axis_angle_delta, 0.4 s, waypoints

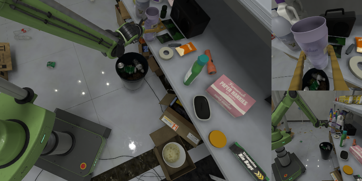R 430 848 99, 21 84 -50, 97 -25 0, 80. Camera 586 178 739, -13 35 -93, 94 35 0

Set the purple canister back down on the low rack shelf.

position: 0.0 0.0 -0.1; rotation: -0.97 0.13 0.19 0.1; gripper: 9.5
